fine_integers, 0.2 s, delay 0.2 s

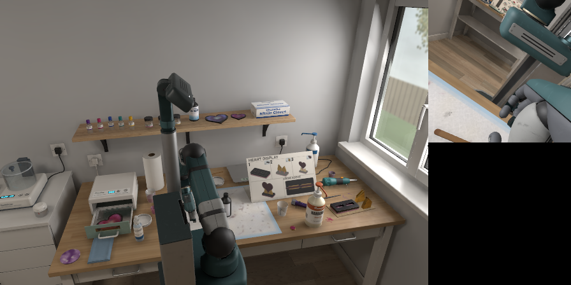R 49 415 95, 17 -2 -99, -13 -99 0, 15, tips 17 26 106, 17 68 108, 6 43 74. Base. Camera -147 -774 1121, 22 87 -45, 96 -26 -2
4891,41458,9451,31112,-2088,2617,1511,1682,2552,10598,1737,6777,10783,630,4350,7383,0,0,0

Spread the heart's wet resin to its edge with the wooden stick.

5521,41623,1967,31188,-2164,2547,1562,1685,2533,10606,1728,6847,10708,628,4353,7378,18,0,4
